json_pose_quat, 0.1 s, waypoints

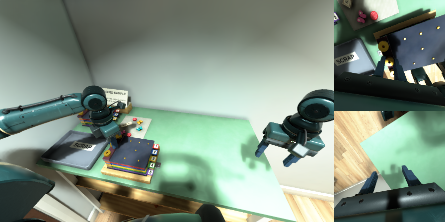R 434 -240 938, 1 0 -100, 16 99 0, 68. L 356 320 904, -1 0 -100, -45 -89 0, 23. Base. Camera 112 25 1310, 76 22 -61, 28 -96 0
{"right": {"position": [0.434, -0.240, 0.938], "rotation": [0.003, 0.082, 0.997, -0.001], "gripper": 0.068}, "left": {"position": [0.356, 0.320, 0.904], "rotation": [0.000, -0.973, 0.231, 0.003], "gripper": 0.023}, "base": [0.000, 0.000, 0.000]}

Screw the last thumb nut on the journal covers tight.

{"right": {"position": [0.433, -0.241, 0.938], "rotation": [0.004, 0.083, 0.997, -0.002]}, "left": {"position": [0.356, 0.320, 0.905], "rotation": [0.001, -0.971, 0.237, 0.004], "gripper": 0.020}, "base": [0.001, 0.000, -0.001]}
